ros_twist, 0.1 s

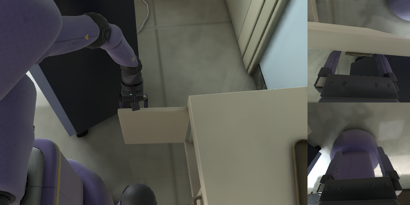R 327 -72 446, 0 0 -100, 0 -100 0, 68. L 317 301 298, -3 -35 -94, -100 8 0, 68. Camera 350 -199 1207, 3 50 -87, 100 -9 -1

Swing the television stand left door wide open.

right_twist: {linear: {x: 0.000, y: 0.000, z: 0.000}, angular: {x: 0.00, y: 0.00, z: 0.00}}
right_gripper: {position: 0.068}
left_twist: {linear: {x: 0.019, y: 0.033, z: 0.080}, angular: {x: -0.02, y: 0.01, z: -0.28}}
left_gripper: {position: 0.068}
